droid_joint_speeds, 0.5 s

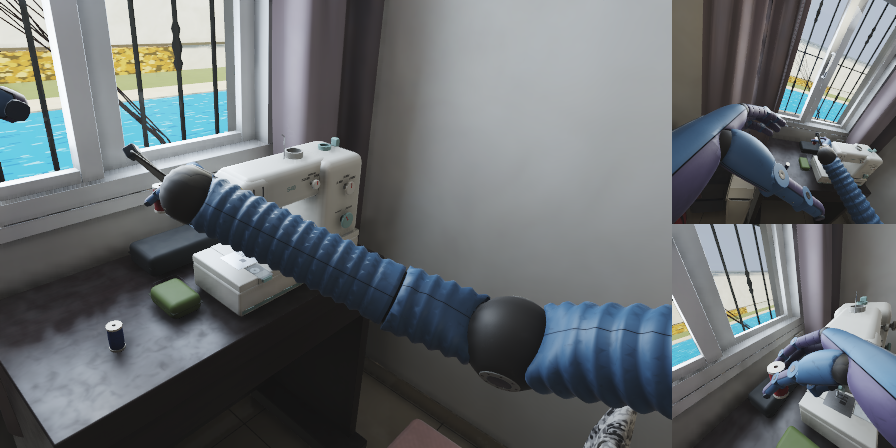R joints 58 8 -33 57 -25 -62 118, 1121 -190 255, 82 14 -56, 29 -94 18, 26, tips 15 23 145, 24 64 142, 7 64 143, -10 36 58. L joints 51 31 -12 123 52 -83 82, 692 161 566, 27 -84 -47, -96 -27 -7, 116, tips 15 27 139, 23 -111 142, 6 -111 142, -11 -111 137. Torso joints 411. Camera 351 210 623, 57 -69 -45, -74 -66 7

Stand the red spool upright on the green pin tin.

[-0.08, -0.09, -0.09, -0.32, -0.31, 0.12, 0.43, 0.90, 0.000, 0.000, 0.000, 0.000, 0.000, 0.000, 0.000, 0.000, 0.000, 0.000, 0.000, 0.000, 0.00, 0.00, 0.00, 0.00, 0.00, 0.00, 0.00, 0.00, 0.000, 0.000, 0.000, 0.000, 0.000, 0.000, 0.000, 0.000, 0.000, 0.000, 0.000, 0.000, 0.000]
